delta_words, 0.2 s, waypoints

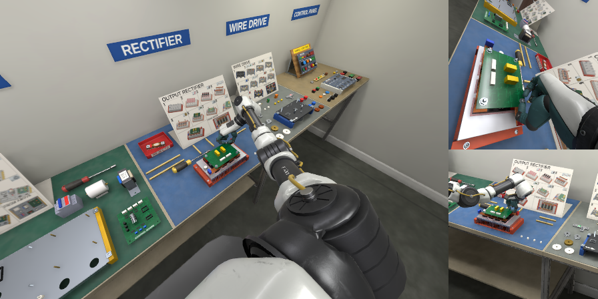R 8 618 597, -9 100 -2, -98 -9 -19, 6, tips 18 32 106, 18 62 107, 6 43 74, -10 40 66, -22 39 60. Base. Head -40 48. Camera 698, 0 74 67, 100 0 0

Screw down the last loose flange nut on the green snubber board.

R left 1 down 1 away 1 tipaway 0 open 1t500500500i500500500m500500500r500500499l500500500
